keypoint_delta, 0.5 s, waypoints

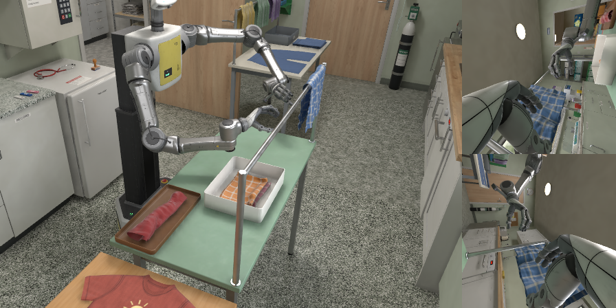R 227 808 1645, 94 33 5, 18 -65 74, 59, tips 12 13 134, 25 88 136, 6 88 135, -12 89 131. L 330 807 1892, 63 31 -71, 38 67 64, 60, tips 12 -13 134, 25 -89 135, 7 -89 135, -12 -89 131. Base. Camera 1847, 2 51 86, 100 -4 0

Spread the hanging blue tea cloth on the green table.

R523520489528405468498468513t500500500i500500500r500500500 L519522479541403502486458492t500500500i500500500m500501500r500500500 B500500500
